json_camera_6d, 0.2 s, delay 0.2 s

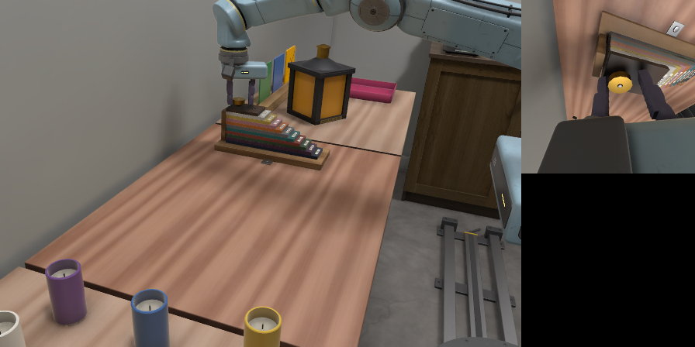R -67 -177 1120, -5 90 43, 99 -2 16, 38. Base. Camera 459, 5 -90 -44
{"arm": {"position": [-0.067, -0.177, 1.120], "rotation": [-0.152, -0.435, 0.887, 0.987, -0.020, 0.159], "gripper": 0.038}, "base": [0.000, 0.000, 0.000]}

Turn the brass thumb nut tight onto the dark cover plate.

{"arm": {"position": [-0.066, -0.177, 1.120], "rotation": [-0.151, -0.435, 0.887, 0.987, -0.019, 0.159], "gripper": 0.021}, "base": [0.000, 0.000, 0.000]}
